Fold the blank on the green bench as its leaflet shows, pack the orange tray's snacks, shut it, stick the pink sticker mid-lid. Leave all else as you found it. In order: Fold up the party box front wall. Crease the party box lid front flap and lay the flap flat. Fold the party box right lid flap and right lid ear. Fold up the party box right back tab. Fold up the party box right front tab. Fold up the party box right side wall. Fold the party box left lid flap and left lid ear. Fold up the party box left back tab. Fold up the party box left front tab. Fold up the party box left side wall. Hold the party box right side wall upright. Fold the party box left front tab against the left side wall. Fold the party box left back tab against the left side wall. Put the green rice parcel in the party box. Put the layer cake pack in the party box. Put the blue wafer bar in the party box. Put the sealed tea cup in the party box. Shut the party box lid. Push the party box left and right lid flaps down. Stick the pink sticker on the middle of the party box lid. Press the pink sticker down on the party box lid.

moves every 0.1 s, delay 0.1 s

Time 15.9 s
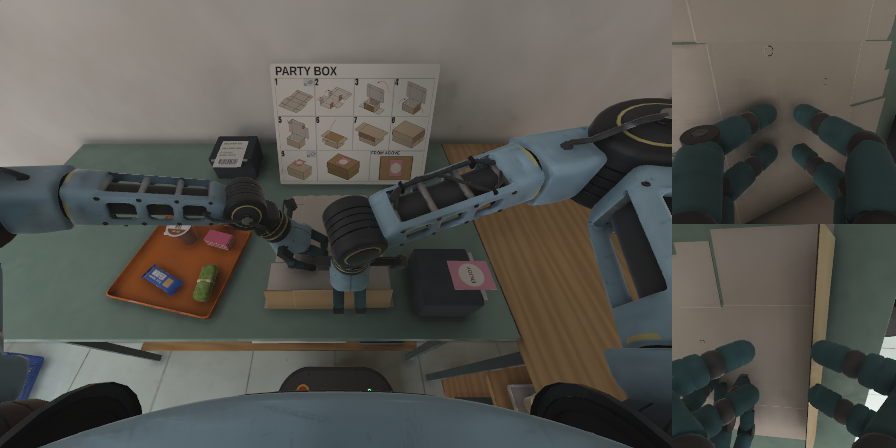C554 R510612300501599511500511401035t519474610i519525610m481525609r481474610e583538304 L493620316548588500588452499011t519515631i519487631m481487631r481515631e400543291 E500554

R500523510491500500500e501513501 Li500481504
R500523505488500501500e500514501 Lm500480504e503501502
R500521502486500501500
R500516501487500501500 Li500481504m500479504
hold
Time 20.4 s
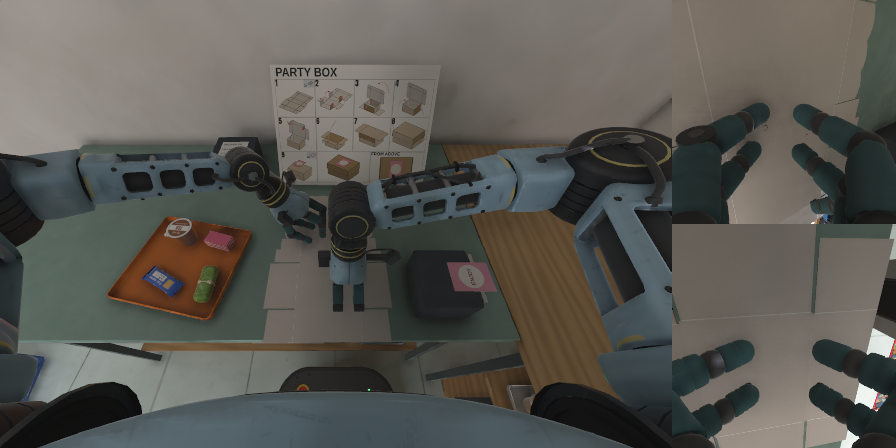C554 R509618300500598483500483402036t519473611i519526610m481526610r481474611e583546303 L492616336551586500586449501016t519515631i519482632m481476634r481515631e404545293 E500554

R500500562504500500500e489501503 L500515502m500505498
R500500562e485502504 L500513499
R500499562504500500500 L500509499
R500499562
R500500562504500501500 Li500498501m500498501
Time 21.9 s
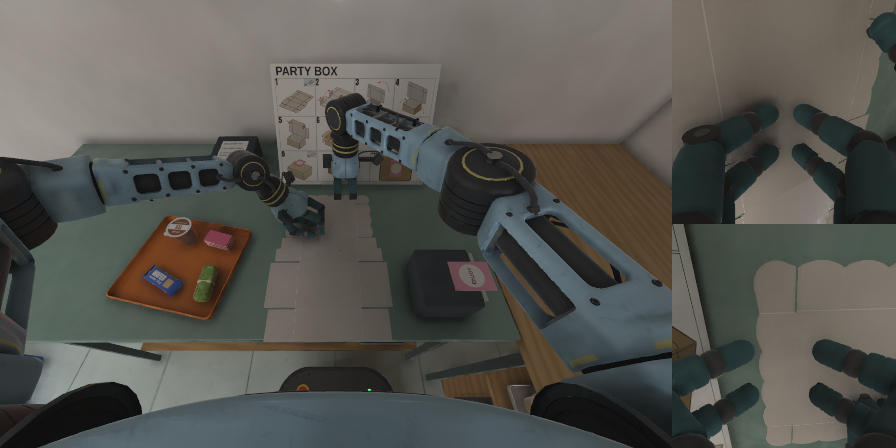C554 R510618364500600491501491400036t519474611i519526610m481526610r481474611e551552305 L491620339552585501585448501010t519515631i519488631m481488630r481515631e405548294 E500554

R500501499 Li500491502
R499511499502501500500 Lm500491503
R499523498503501500500 Li500490502m500490503
R499526498
R500522498502500501500 Li500490503m500490503
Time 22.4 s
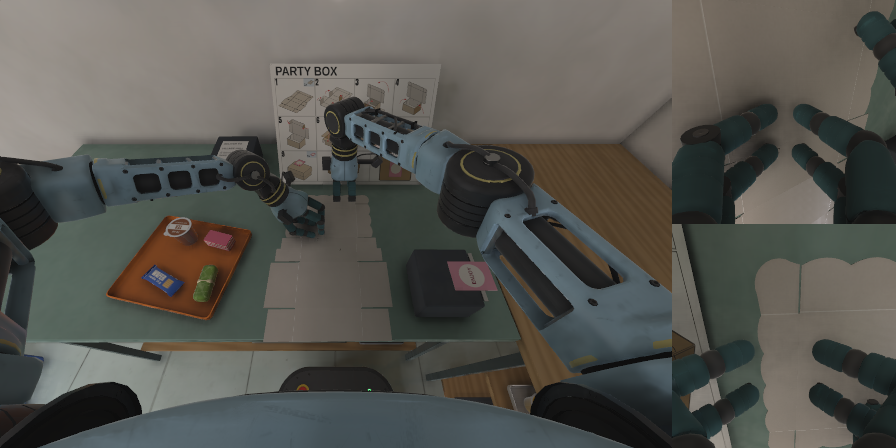C554 R509621365500600493500493400036t519474611i519526610m481526610r481474611e551553305 L491620339552585501585448501011t519515631i519487631m481488631r481515631e405548294 E500554

R500512496 Li500490503m500489503
R501506494500500500500e504499501
R501502492498500500500 Li500489503m500489503
R501501490 Lm500489503
R501497492
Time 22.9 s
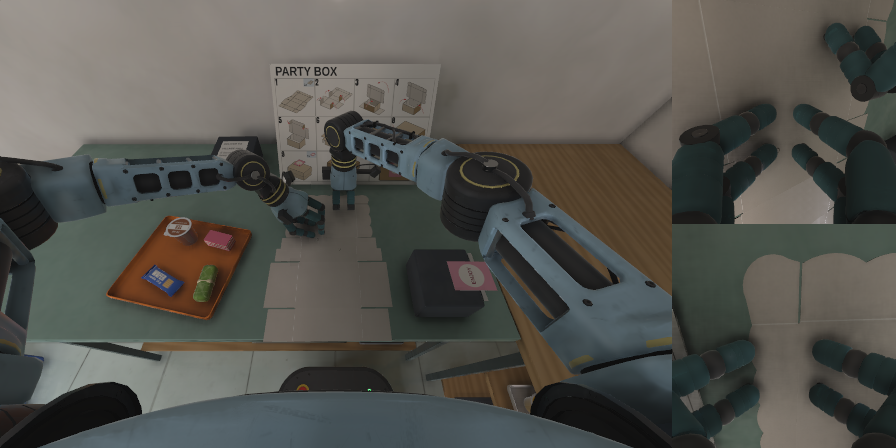C554 R509626364500600495500495400036t519474610i519526610m481526610r481474610e552555305 L491620339552585501585448501012t519515631i519486631m481487631r481515631e405548294 E500554

R500492493498500500500 Lm500488503
R500488493 Li500489503
R499485491
R499486489t500501500i500499500m500499500r500501500 Li500488503m500488503
R499488487t500503499i500496499m500496499r500504499
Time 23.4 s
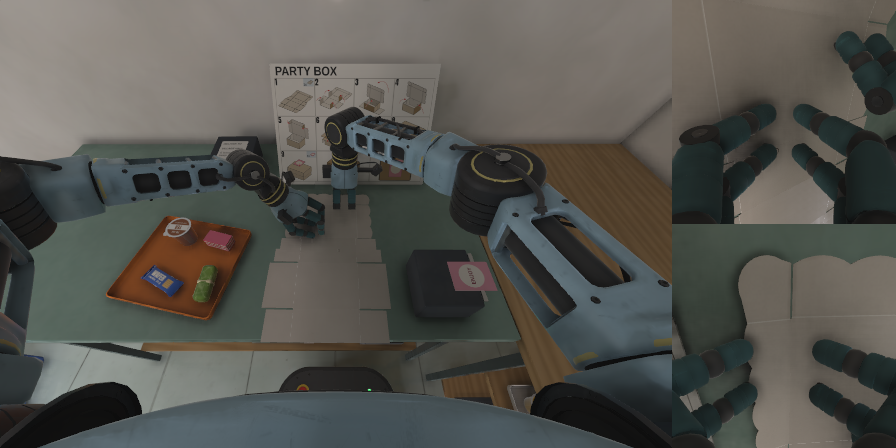C554 R509623362500600493500493400037t519473612i519526610m481526610r481472612e555553306 L491620338552585500585448501012t519515631i519486631m481486631r481515631e405547294 E500554

R499490486t500504499i500495498m500495498r500506498 Lm500488503
R499493484
R499497483t500503499 Lm500488503
R499500482
R500503483t500503498i500496498m500496498r500505496
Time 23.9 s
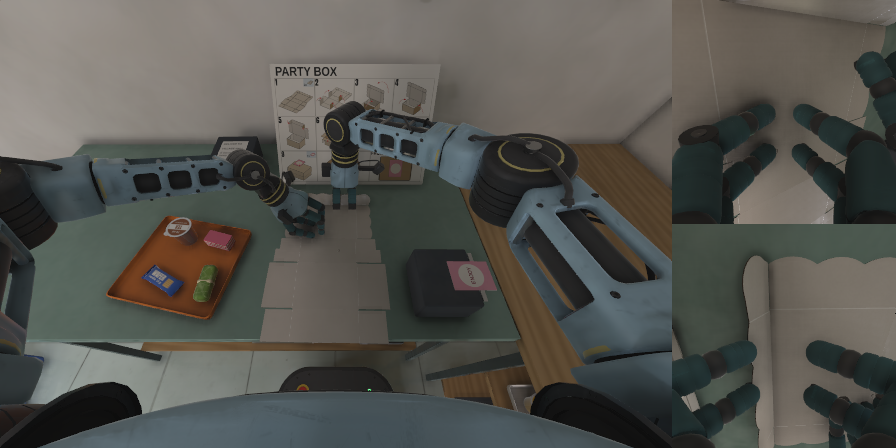C554 R509618357500600494500494400030t519476610i519522609m481522609r481475611e561549307 L491619339552585501585448501013t519515631i519486631m481486631r481515631e405548294 E500554

R500505484t500502499i500496499m500496499r500504497
R500507486500500500500r500502498 Lm500488503
R500508486502500500500e510498500
R501508489497500500500t500499501i500500501m500500501r500501500e502501500
R501507491492499500500
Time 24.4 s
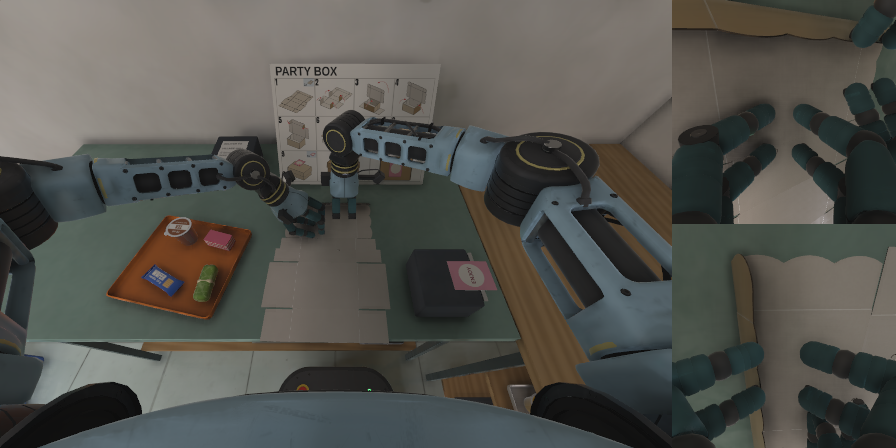C554 R509620351500600495500495400022t519480607i519518608m481518607r481479608e566549307 L491619339552585501585448501013t519515631i519486631m481486631r481515631e405547294 E500554

R500507495490500500500t500495503i500508503m500508503r500496503
R500508497t500494503i500508503m500508503r500495503
R500509498497500500500t500495502r500494503
R500510499i500504501m500504501r500494503
R500511499t500498501
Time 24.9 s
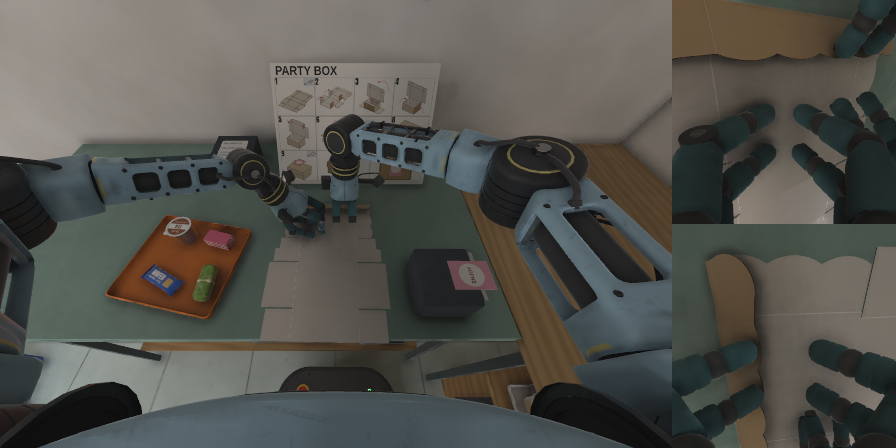C554 R509622349500599486500486401033t519475610i519524611m481524611r481477609e564550307 L491619339552585501585448501013t519515631i519485631m481486631r481515631e405547294 E500554

Rr500494504
Rr500494504
Rt500497503
Rt500496503r500493505
R501508497
Rt500496504r500492506
hold
R501508499501500500500t500496503
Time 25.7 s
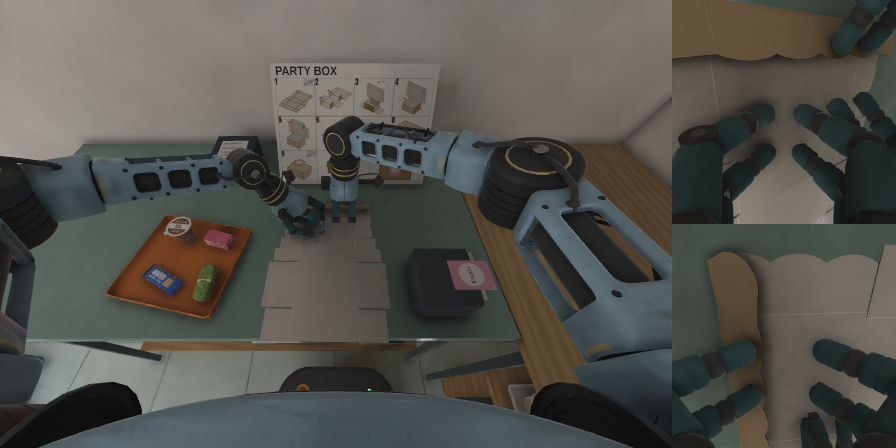C554 R509622350500599488500488401036t519474610i519526611m481526611r481475609e564551307 L491619339552585501585448501013t519515631i519485631m481485631r481515631e405547295 E500554

R501508503506500500500r500493505
R501507507512500500500
R501506509516500500500t500497502r500493504
R501503511518500500500
R501500511519499500500t500501499r500497501 Lm500487503
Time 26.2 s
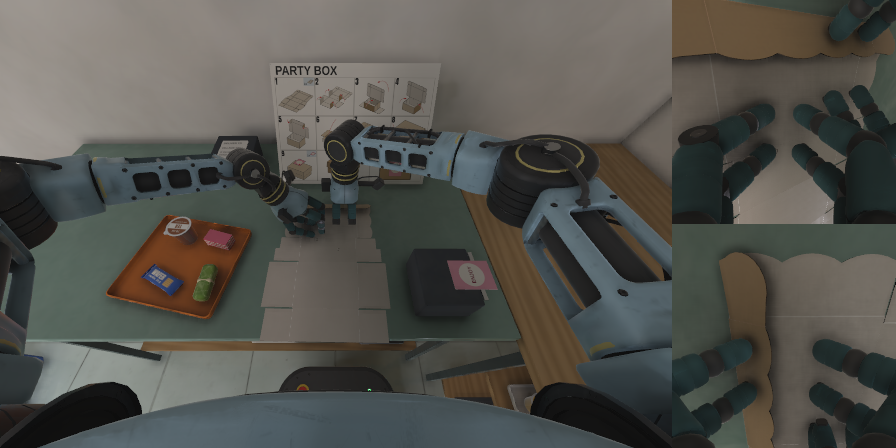C554 R509623352500600499500499400039t519471613i519526611m481526611r481471613e568550307 L491619339552585501585448501013t519515631i519486631m481486631r481515631e405547295 E500554

R500498512519500500500t500502498r500502498e510489499
R500497512520500500500r500504497e507487500
R500498512517500500500r500504497
R500498513
R500499515 Li500489504m500487504
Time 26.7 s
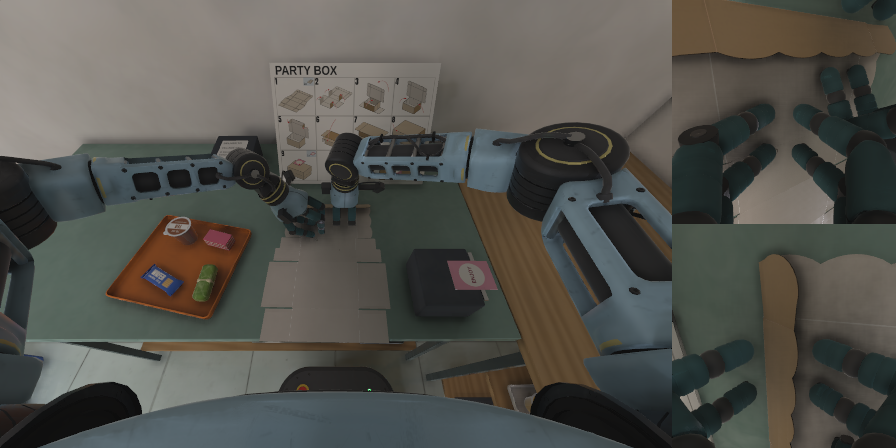C554 R509623357500597526500526403037t519473611i519526611m481526611r481472612e571546306 L491619339552585501585448501013t519515631i519485631m481485631r481515631e405547294 E500554

R500497519502500500500r500501499
R500496520498500500500
R500494519493500500500
R500494512488500500500
R500497502485500500500 Li500488503
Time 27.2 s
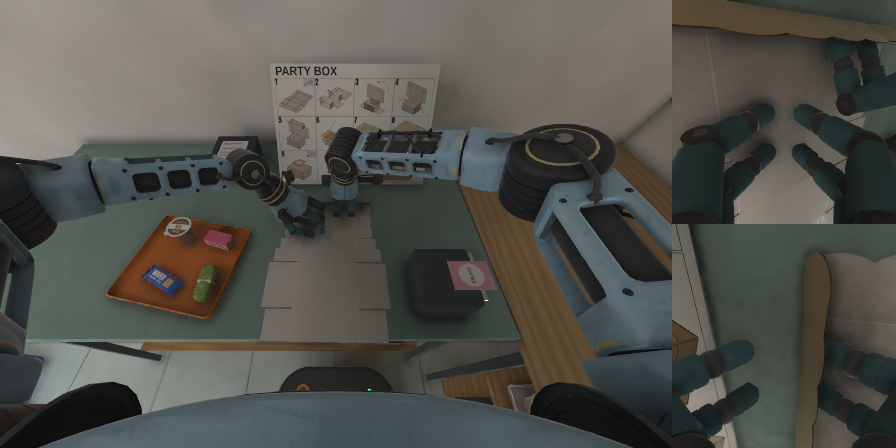C554 R509622364500596527500527404037t519473611i519527611m481526611r481474611e568547307 L491619339552585501585448501013t519515631i519486632m481485632r481515631e405547294 E500554

R500501493483500500500
R500503488483500501500 Li500488502m500487503
R500504488485500501500t500503498i500497498m500497498r500503498
R500505492490500500500
R500504496t500503498i500497498
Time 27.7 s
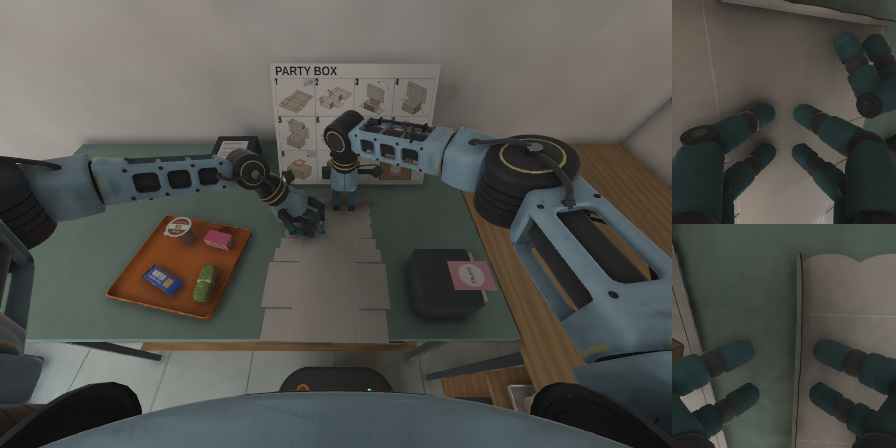C554 R509622362500600505500505400037t519474611i519526611m481526611r481474611e562550307 L491619339552585501585448501013t519515631i519485631m481486631r481515631e405547294 E500554

Rt500504499i500496499m500496499r500504499 Lm500487502
Rt500505500i500495500m500495500r500505500
Rt500505500i500495500m500495500r500505500
Rt500505500i500495500m500495500r500505500
Rt500505500i500495500m500495500r500505500 Li500489503
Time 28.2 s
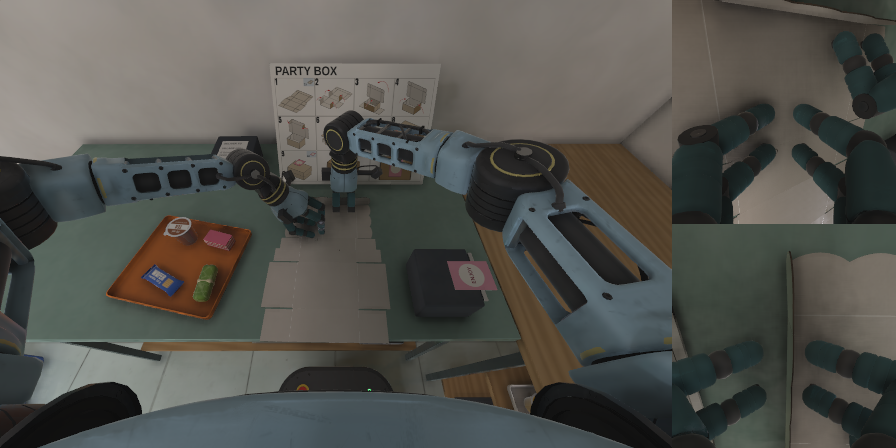C554 R509623361500600501500501400024t519480609i519520609m481520609r481480609e560552307 L491619339552585501585448501013t519515631i519485631m481485631r481515631e405547294 E500554

Rt500505500i500495500m500495500r500505500
Rt500505500i500495500m500495500r500505500 Lm500488503
Rt500505500i500495500m500495500r500505500
Rt500505500i500495500m500495500r500505500
Rt500505500i500495500m500495500r500505500
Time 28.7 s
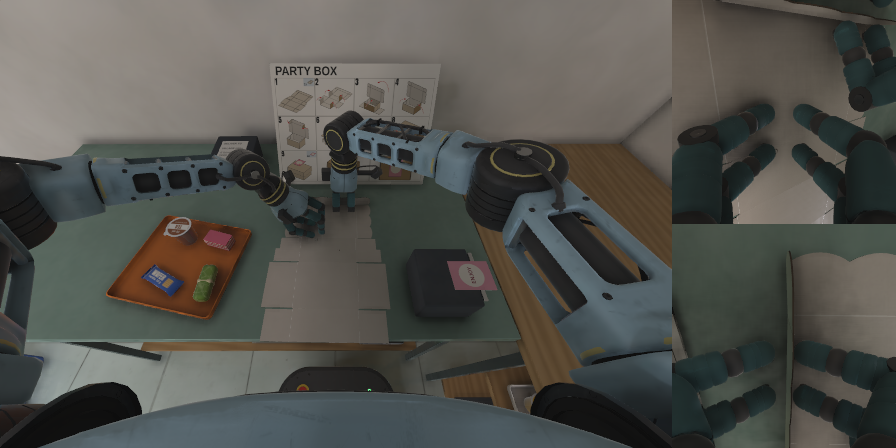C554 R509623361500600501500501400010t519488609i519514609m481513609r481487609e560552307 L491619339552585501585448501013t519515631i519485631m481485631r481515631e405547294 E500554

Rt500505500i500495500m500495500r500505500
Rt500505500i500501500m500495500r500505500
Rt500504500m500495500r500505500 Lm500488504
Rt500501499i500498498m500498498r500501498
Rt500502496i500492495m500494494r500505495
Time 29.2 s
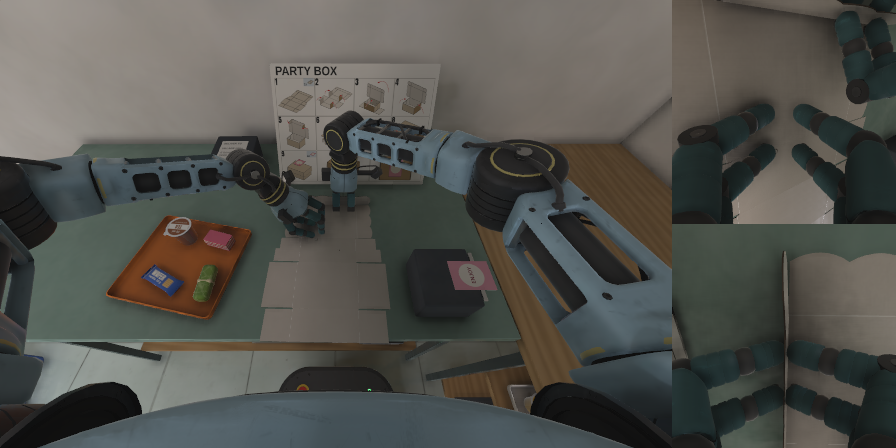C554 R509623361500600501500501400000t519494609i519511609m481508610r481493609e560552307 L491619339552585501585448501013t519515631i519485631m481485631r481515631e405547294 E500554

Rt500505494i500488492m500490491r500508492 L501504499
Ri500489492m500490491r500509492 L505495499
Ri500491494m500491493r500508493 L509485498
Ri500492495r500508494 L507484487500501500500i500491503
L501488474i500498501m500494501
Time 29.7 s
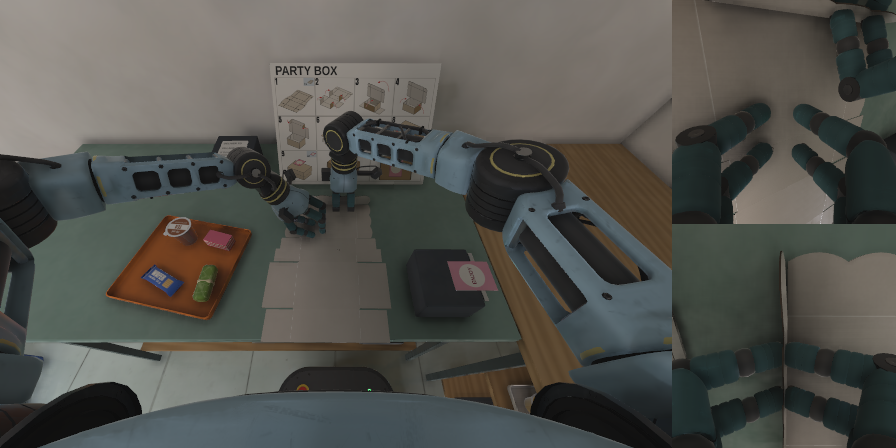C554 R509623361500600501500501400000t519495607i519506607m481506607r481494607e560551306 L492618338552585500585448501019t519515631i519480633m481480633r481515631e406547294 E500554

L494494463500502500500i500507498m500506498
L491498460500502500500i500509497m500510497
L492504469500502500500i500508497m500510497e487498489
R501500499 L496510482e496500496
L499515492
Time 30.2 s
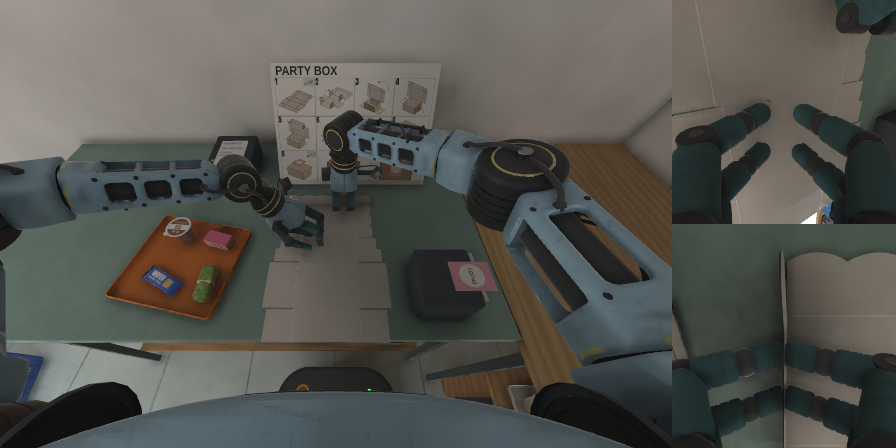C554 R509623361500600501500501400000t519495607i519506607m481506607r481494607e560551306 L491615327552585500585448499015t519515631i519483632m481482632r481515631e400544289 E500554

R501499499 L500516497
R502488497500501500500 L500512498i500501500
R502475495500502500500
R502464490e512479501 Le502503502
R501459486e514475500
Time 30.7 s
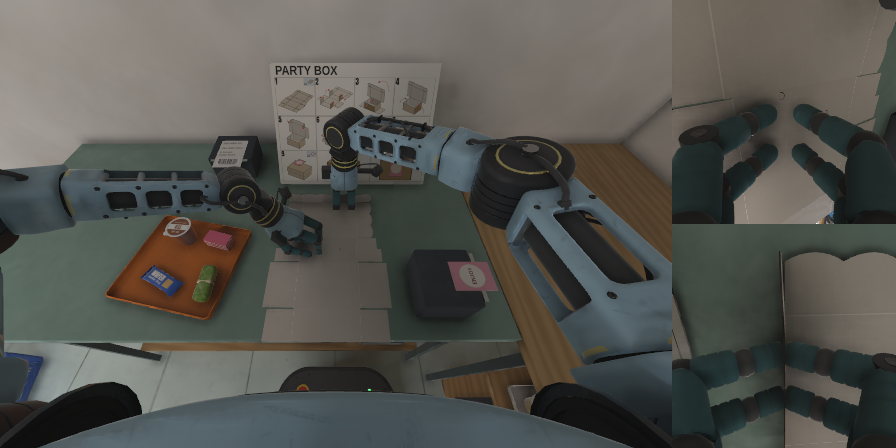C554 R509620360500600501499501400000t519495607i519506607m481506607r481495607e562550306 L490620325552585500585448498011t519515631i519488630m481488630r481515631e399545289 E500554

R501458479e518474499 L502502499i500496502m500496502
R500459474e519477498 L502501498m500495502
R501469478e515484498 L504490494i500495502
R501482486e507491499 L505479488t500496500i500500502m500499502r500496500
R501493493 L495479479500500496500t500494497i500507497m500508497r500490496
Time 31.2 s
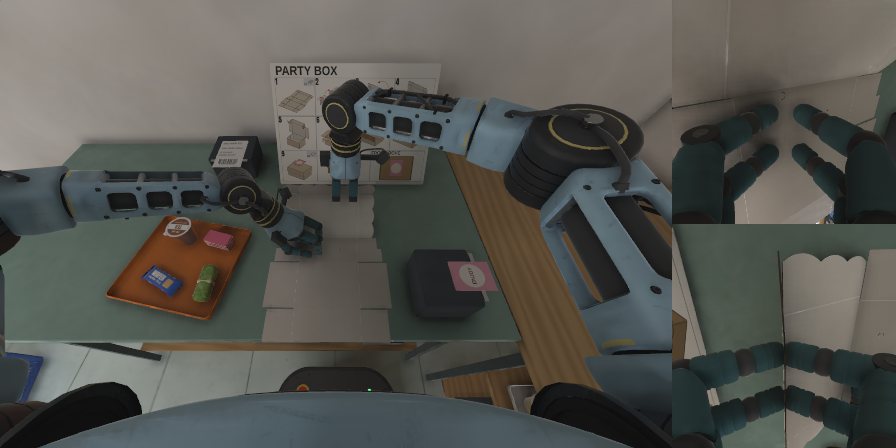C554 R509604353500600502498502400000t519495607i519506607m481506608r481495607e569540306 L490619324552585499585448499011t519515631i519487631m481487631r481515631e399545289 E500554

L481486469500500491500t500485493i500523489m500524489r500477489
L469494463500500487500t500499500i500502500m500502500r500499500
L464498459500500485500t500496499i500507497m500507497r500494497
L462500459499500484500t500501501i500500501m500501499r500499500
L463501458499501484500t500502502i500496502m500497502r500504502
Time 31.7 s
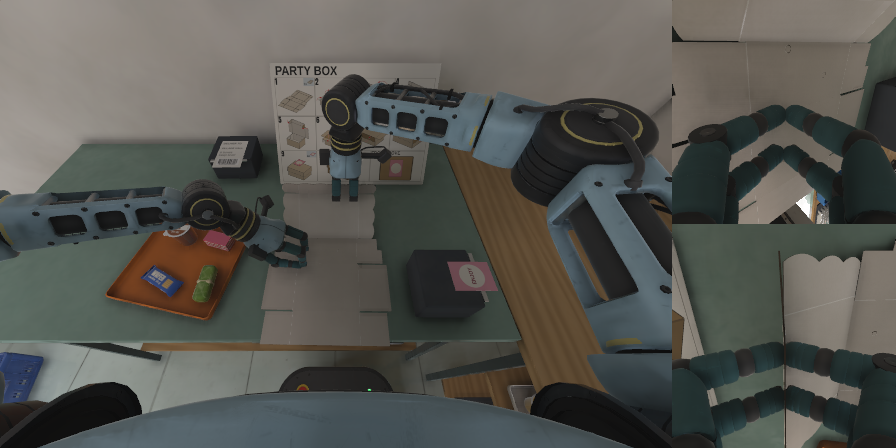C554 R509603352500600501498501400000t519495607i519506607m481506608r481495607e570539306 L483614313562579500579438499000t519508629i519494629m481493630r481507629e387546275 E500554

L462502459499501484500t500503502m500496502
L464502460499501485500
L473507470499500489500
L485513482
L495518493
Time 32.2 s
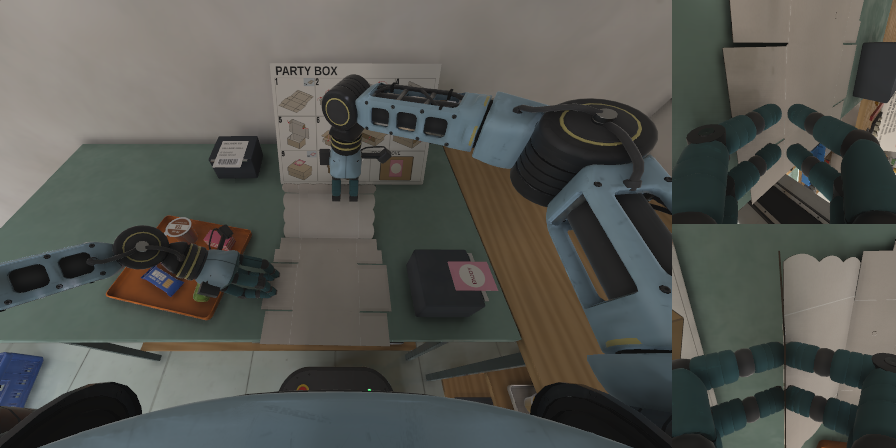C554 R509603352500600501498501400000t519495607i519506607m481506608r481495607e570539306 L469614298577564499564423499004t519510631i519490631m481490631r481510631e377549248 E500554

L499519498
Rt500505497i500492493r500507495 L500514499
hold
hold
Li500496501m500496501
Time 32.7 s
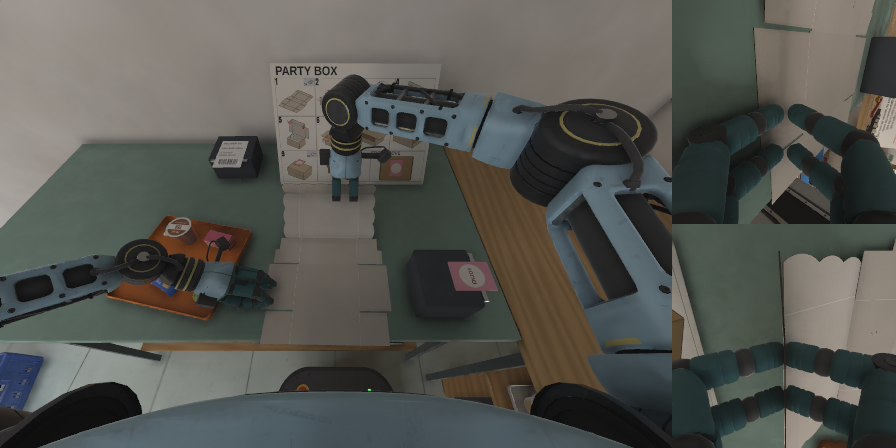C554 R509603352500600501498501400000t519495607i519506607m481506608r481495607e570539306 L467620296578562499562422499001t519510631i519493630m481492630r481510631e377550248 E500554

L501502499i500495502m500495502
Li500494502
Lm500494502
Li500493502m500493502
Li500492502m500492502
Li500491503m500491503
R501499499
Li500490503m500490503
hold
Li500489503m500489503
Li500488504m500489504
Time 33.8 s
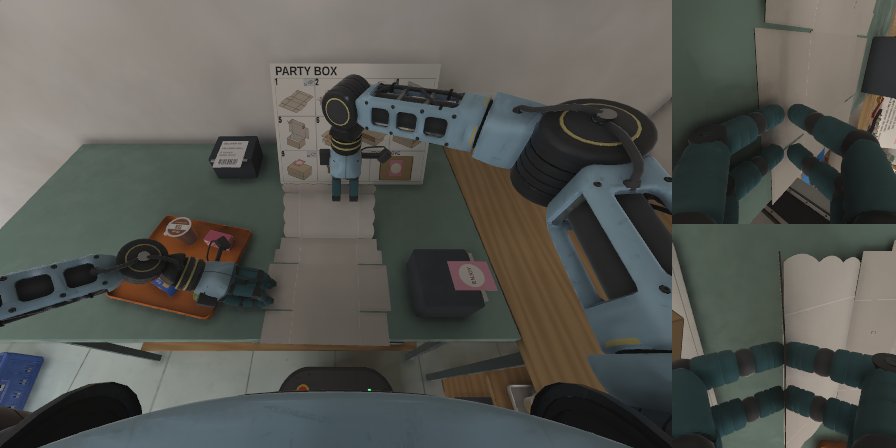C554 R509603352500600501498501400000t519495607i519506607m481506608r481495607e570539306 L467620296578563499563422499002t519510631i519492630m481492630r481510631e377550248 E500554

Lm500488504
Li500487504
R500495492501500501500 Lm500487504
R500486477503500500500 Li500486504
R500480465504500500500 Lm500486504
R500482461504500500500 Li500485504
R500487463503500500500e518486494 Lm500485504
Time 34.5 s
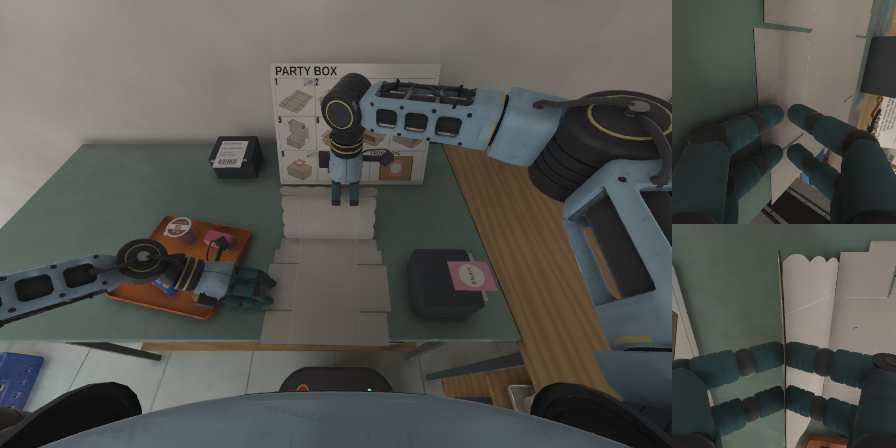C554 R509599345500600504498504400000t519495607i519506607m481506608r481495607e574537305 L467620296578562499562422499002t519510631i519492630m481492630r481510631e377550248 E500554

R500492465502500500500 L501503499500500500500i500485504
R500495466503500500500 Li500484504m500485504
R500500465506500500500 Lm500484504
R500504464509500500500 Li500483505m500484505
R500506464511500500500
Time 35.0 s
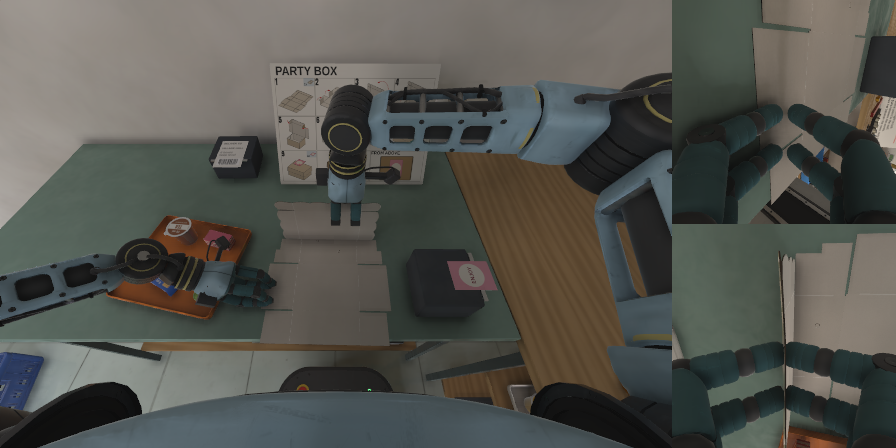C554 R509596331500599511498511401000t519495607i519506607m481506608r481495607e580532303 L467620297578562499562422499003t519510631i519491630m481491630r481510631e377550248 E500554

R500510465512500500500 Lm500483505
R501515467515500499500 Li500483504
R501519468517500499500e494492500
R501521470518500499500e488494502 Li500482504
R501524472519500500500 Lm500483504
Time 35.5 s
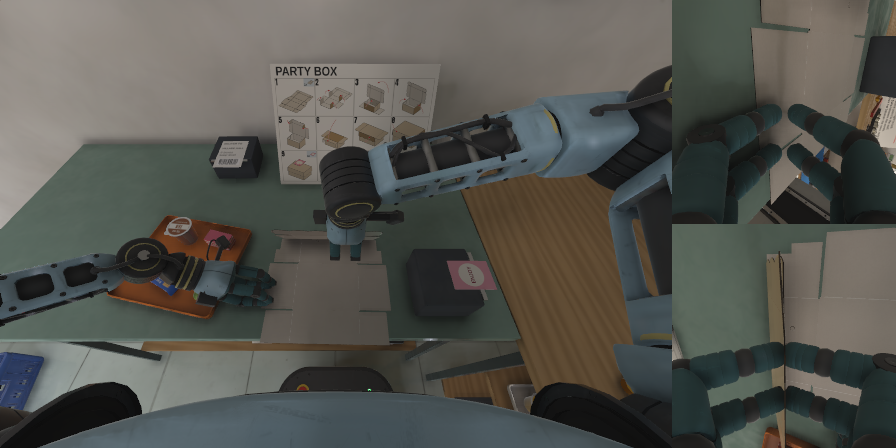C554 R508600318501595532498532405000t519495607i519506606m481506607r481495607e582529303 L467620297578562499562422499003t519510631i519491631m481491631r481510631e377550249 E500554

R501528476520500500500 Lm500482504
R501531478521500500500
R501532480521499500500
R501528484518499500500 Li500481504m500481505
R501518490512500501500 L500504499
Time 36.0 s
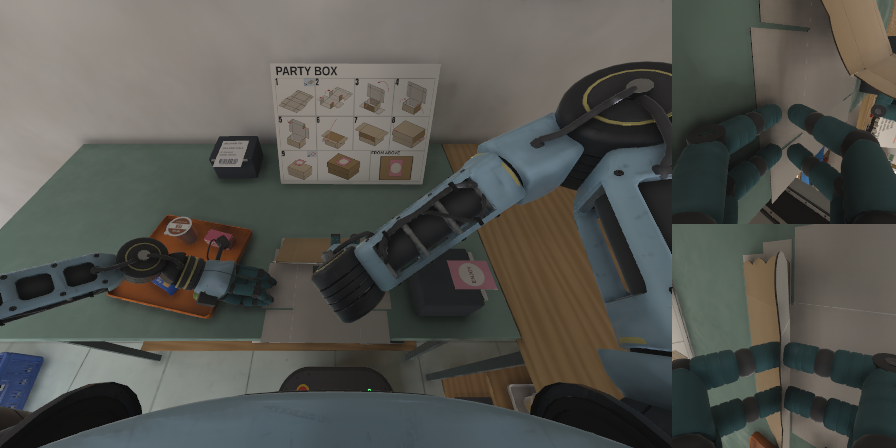C554 R508611309502582557499557418000t519495607i519506606m481506607r481495607e571531305 L467620297578562499562422499003t519510631i519491631m481491631r481510631e377550249 E500554

R501509495
hold
R501501499501500500500 Li500480505m500480505
hold
R501500500500500500500
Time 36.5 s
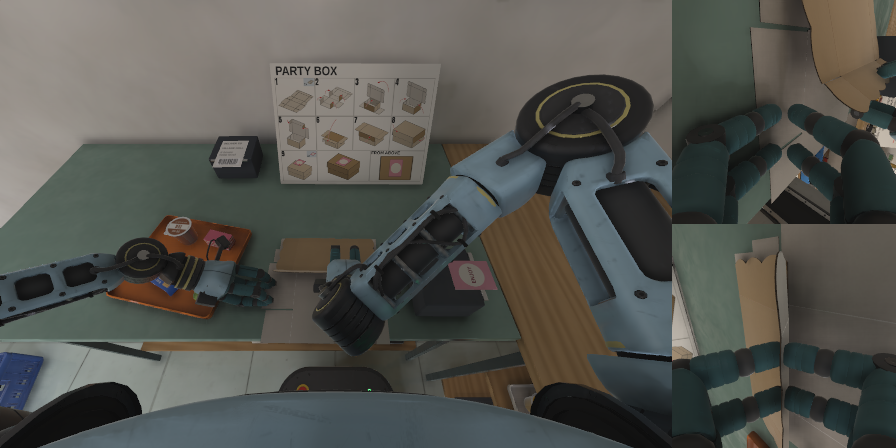C554 R508614307501577563499563423000t519495608i519506606m481506607r481494607e565534306 L467620297578562499562422499004t519510631i519490631m481491631r481510631e377550248 E500554

R502493501494500500500
R502485503487500500500
R502478504482500500500 Lm500480504
R501475504480500500500 Li500479504m500479504
R501474504479500501500
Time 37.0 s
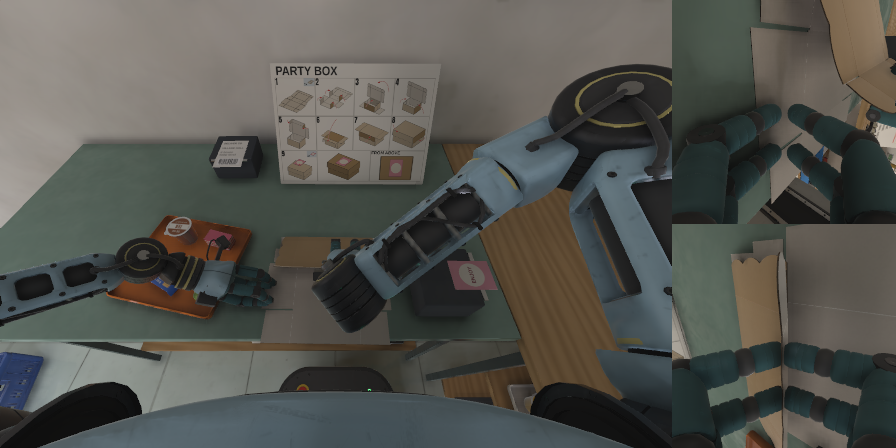C554 R508610307501585552499552415000t519495608i519506606m481506607r481494607e570531305 L467620297578562499562421499004t519510631i519490631m481490631r481510631e377550248 E500554

R501474504478500501500 Li500479505
R501471501479500501500
R501469498481500501500 Lm500479505
R500467495483500501500
R500466493484500501500
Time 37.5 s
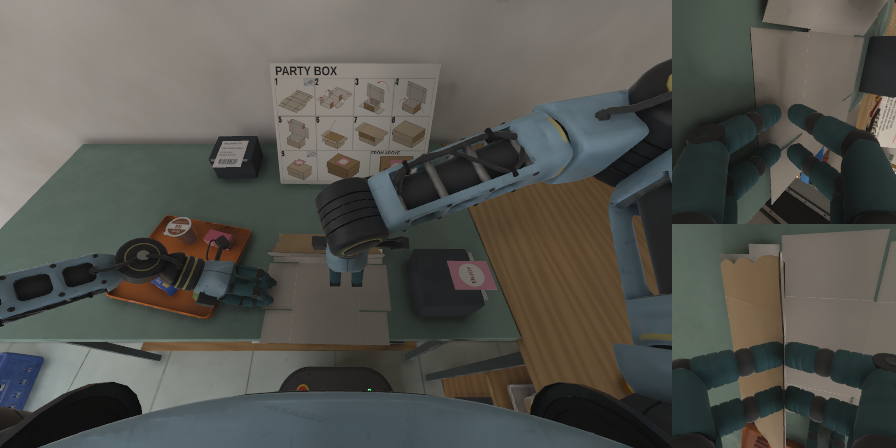C554 R508599307501596527498527404000t519495608i519506607m481506607r481494607e581528302 L467620297578562499562422499004t519510631i519490631m481490631r481510631e377550248 E500554

R500465489485500500500e507490495
R500464483486500500500 Li500479504
R500472476487500500500
R499484471487500500500 Lm500479504
R500497470489500500500 Li500478504
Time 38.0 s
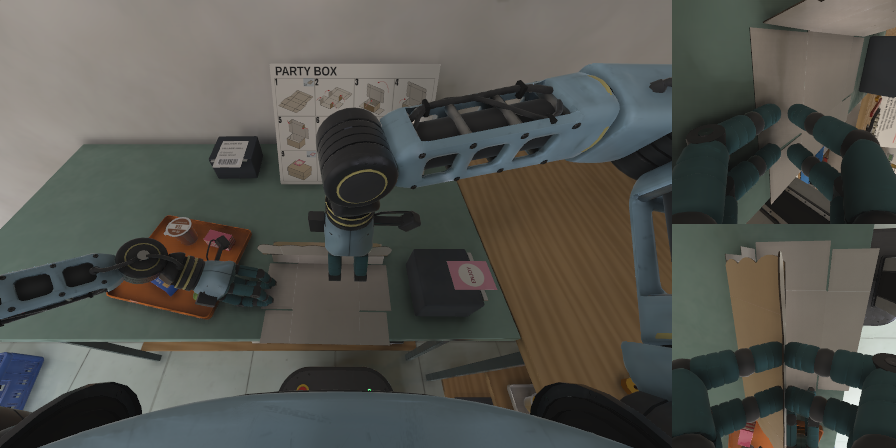C554 R508586300500600508498508400000t519495608i519506607m481506607r481494607e584525300 L467620297578562499562422499004t519510631i519490631m481490631r481510631e377550248 E500554

R500506470490500500500
R500511470492500500500 Lm500478505
R500514470493500500500
R500519471e495505503
R500524472
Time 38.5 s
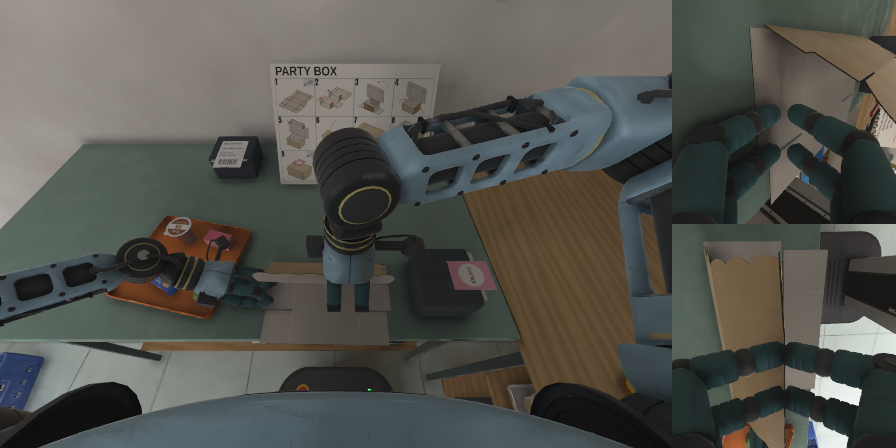C554 R508589288500600496498496400000t519495608i519506607m481506607r481494607e583527301 L467620297578562499562422499004t519510631i519490631m481490631r481510631e377550248 E500554

R500528473500500500500
R500531473
R500537474500500501500
R500543475499500501500
R501546478
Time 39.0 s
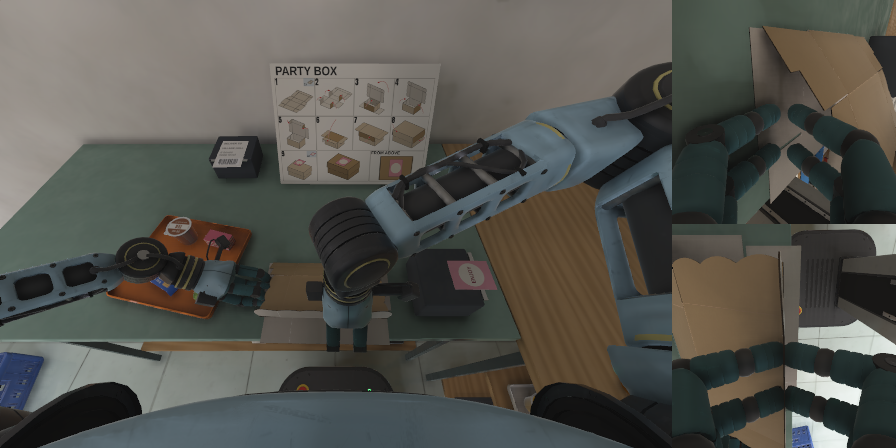C554 R508601278500600495498495400000t519495608i519506607m481506607r481494607e579530303 L467620297578562499562422499004t519510631i519490631m481490631r481510631e377550249 E500554

R501544482500500500500e485518507
R501531488
R501517493
Li500478505
hold
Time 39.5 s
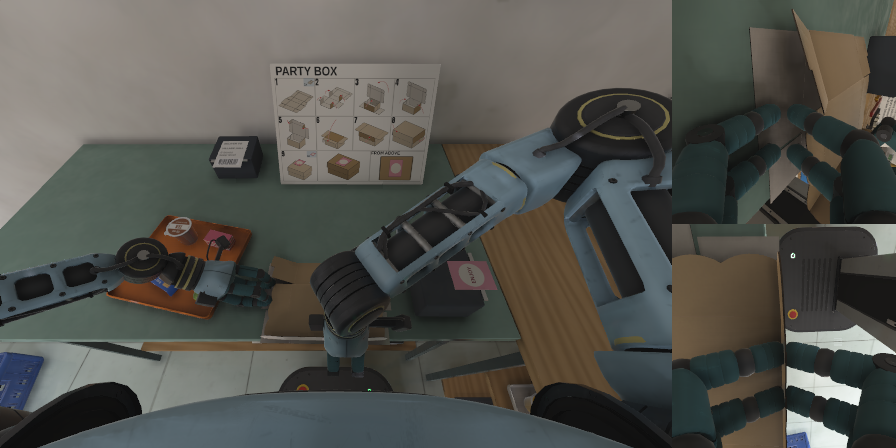C554 R508614272501600495498495400000t519495608i519506607m481506607r481495607e573536306 L467620297578562499562422499004t519510631i519490631m481490631r481510631e377550248 E500554

hold
R501501499
R501495501501500501500
R501482507503500501500 Lm500477505
R501469512504500500500 Lt500501501r500501501
R501461516504500500500 Lt500502500
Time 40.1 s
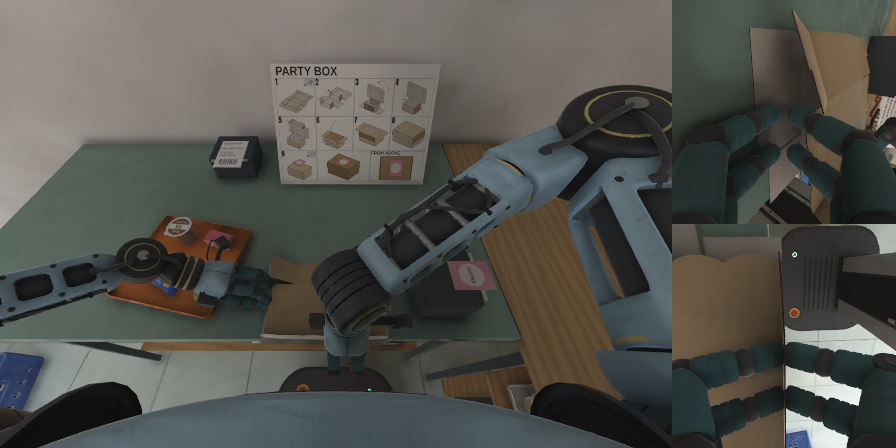C554 R508612273500600497498497400000t519495608i519506607m481506608r481495607e574536306 L467620297578562499562421499004t519510631i519490631m481490631r481510631e377550248 E500554

R501458521504500500500
R501457529
R501456535
R501456539e518484491 Lt500501501i500478504
R501459543e514485491
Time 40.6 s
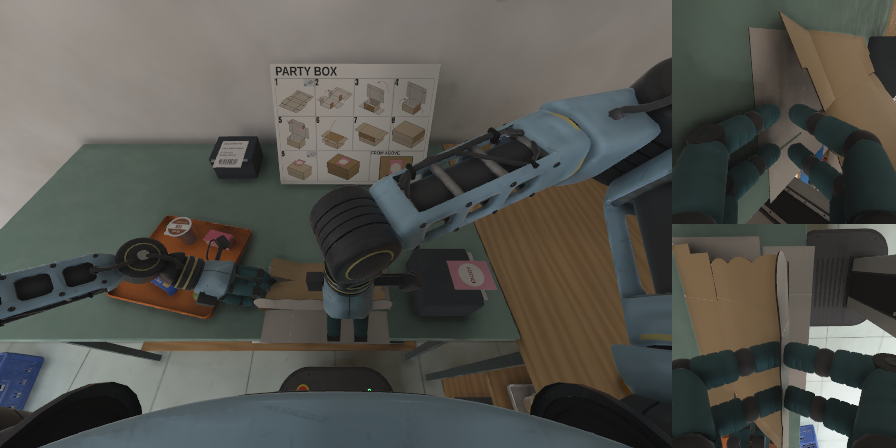C554 R508594284500600501499501400000t519495608i519506606m481506607r481494607e580528303 L467620297578562499562421499006t519511631i519489631m481489631r481511632e377550249 E500554

R501465547 Lm500478504
R502471551t500506495i500493495 Lt500499500
R501475554
R501480556
R502488557e496501502
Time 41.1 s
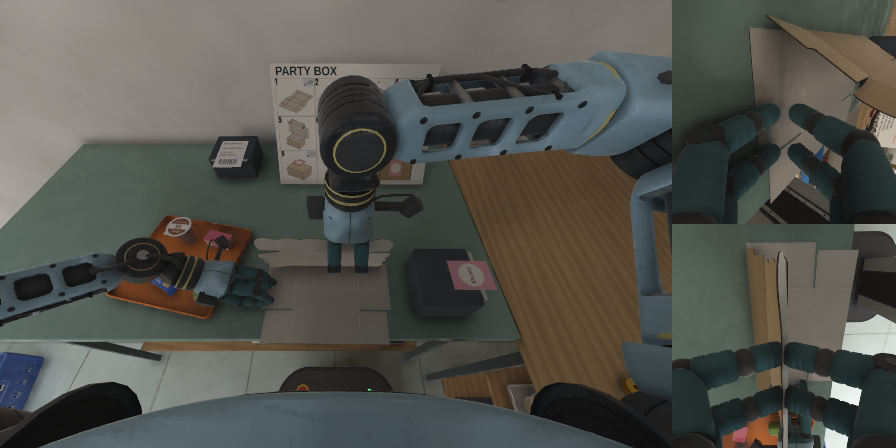C554 R508581304500600500499500400000t519495608i519506607m481506607r481494608e584525300 L467619297578562499562422499005t519511631i519490631m481490631r481511632e377550248 E500554

R502495558e493502503
R502500559
R501506559
R502514557
R501521555 Lm500477504
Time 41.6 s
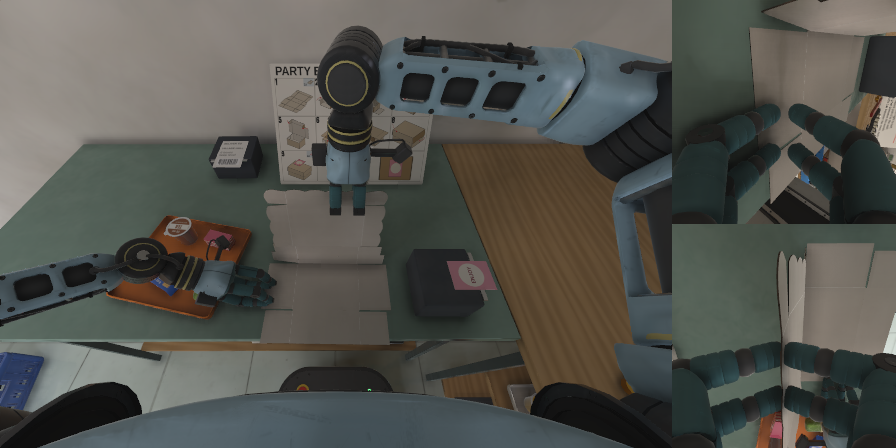C554 R508580327500600499499499400000t519495607i519506607m481506607r481494608e581527302 L467620297578562499562422499005t519511631i519490631m481490631r481511632e377550248 E500554

R502525554
R501530551e479517508
R501537546e479518507
R501542542
R502546539
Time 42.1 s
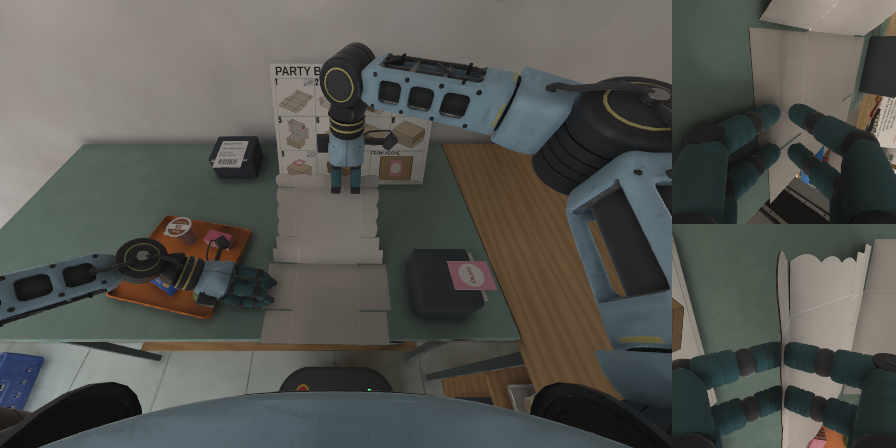C554 R509592347500600499499499400000t519495607i519506607m481506607r481494608e573534305 L467620297578562499562422499005t519511631i519489631m481489631r481511632e377550248 E500554

R502549534503500500500
R501553527505501500500
R501556521507501500500
R501558517509500500500e493526500
R501551513509500500500e494521500
